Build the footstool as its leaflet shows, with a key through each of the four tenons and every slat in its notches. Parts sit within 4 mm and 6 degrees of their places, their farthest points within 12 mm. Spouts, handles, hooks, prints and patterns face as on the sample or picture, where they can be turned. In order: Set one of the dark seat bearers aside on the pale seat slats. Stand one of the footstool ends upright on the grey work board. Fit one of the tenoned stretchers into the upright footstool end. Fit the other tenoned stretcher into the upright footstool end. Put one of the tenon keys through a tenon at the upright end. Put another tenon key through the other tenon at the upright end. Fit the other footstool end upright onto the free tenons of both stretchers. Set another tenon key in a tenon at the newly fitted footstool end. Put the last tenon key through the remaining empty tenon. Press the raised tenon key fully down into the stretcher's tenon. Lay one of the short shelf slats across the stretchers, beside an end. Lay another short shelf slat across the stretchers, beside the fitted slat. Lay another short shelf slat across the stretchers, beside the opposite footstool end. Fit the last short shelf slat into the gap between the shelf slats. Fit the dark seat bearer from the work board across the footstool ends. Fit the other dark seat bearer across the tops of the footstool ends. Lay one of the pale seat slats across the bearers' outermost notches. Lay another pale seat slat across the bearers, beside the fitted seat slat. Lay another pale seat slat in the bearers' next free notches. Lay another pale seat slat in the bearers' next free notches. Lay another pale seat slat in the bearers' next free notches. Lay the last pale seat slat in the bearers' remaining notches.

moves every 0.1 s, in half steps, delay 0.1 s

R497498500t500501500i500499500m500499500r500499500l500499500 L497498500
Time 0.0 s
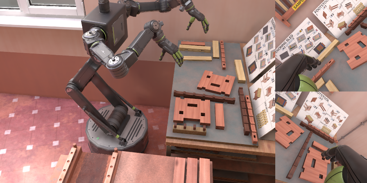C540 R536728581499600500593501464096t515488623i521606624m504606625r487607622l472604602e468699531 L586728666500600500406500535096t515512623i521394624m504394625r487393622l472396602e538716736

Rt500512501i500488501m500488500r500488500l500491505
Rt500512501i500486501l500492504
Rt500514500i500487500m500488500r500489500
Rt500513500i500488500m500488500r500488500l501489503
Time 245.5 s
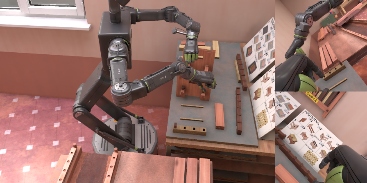C540 R578735524533594502594466505017t515525625i515569626m507544575r490540566l478539559e475703486 L559733573493594468518533593015t515474624i515433625m506457574r490460566l478461560e545708684

B499488442
B500489448
B500490455
B500492462
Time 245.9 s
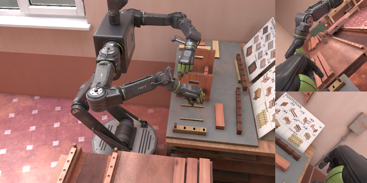C540 R559735500533594496593466488017t515525625i515569626m507544575r490540566l478539559e450703479 L548732551488594469534533588015t515474624i515433625m506457574r490460566l478461560e555708662

B500494470
B500496478
B500497487
B500499494
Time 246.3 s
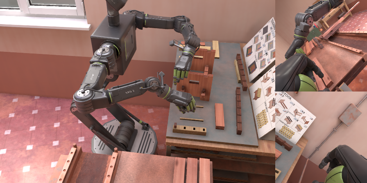C540 R549735489533594494592466481017t515525625i515569626m507544575r490540566l478539559e437703478 L542733541485594470541533585015t515474624i515433625m506457574r490460566l478461560e558708649

B501499495
B503499489
B505499479
B506498470
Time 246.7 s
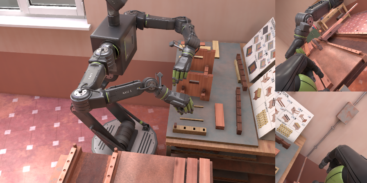C540 R546735487533594492592466478017t515525625i515569626m507544575r490540566l478539559e434703478 L541732538484594470543533584015t515474624i515433625m506457574r490460566l478461560e559708646

B507497462
B509496455
B510496447
B512495441
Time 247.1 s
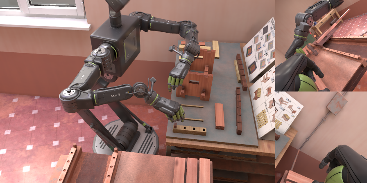C540 R533735474531594489588466467017t515525625i515569626m507544575r490540566l478539559e422703479 L534732525481594473553533578015t515474624i515433625m506457574r490460566l478461560e565708632

B513495436
B514494431
B514493426
B515493423
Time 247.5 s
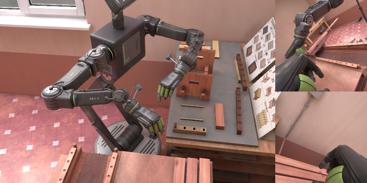C540 R508735457528594482580467450017t515525625i515569626m507544575r490540566l478539559e402703484 L520733507476594477568533565015t515474624i515433625m506457574r490460566l478461560e572708606

B515493421
B515493419
B515493418
B516493418
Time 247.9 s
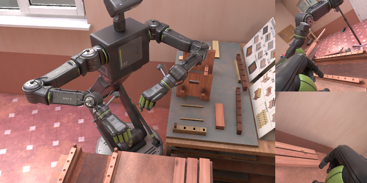C540 R475735444524594476565467432017t515525625i515569626m507544575r490540566l478539559e378703496 L498733490471594484582533547015t515474624i515433625m506457574r490460566l478461560e572708574

B516493420
B515494422
B514494425
B514494428
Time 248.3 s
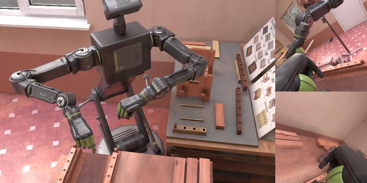C540 R439735439517594471547467418017t515525625i515569626m507544575r490540566l478539559e358703513 L473733478468594491591533526015t515474624i515433625m506457574r490460566l478461560e565708542

B513494432
B512495438
B511495444
B510496451
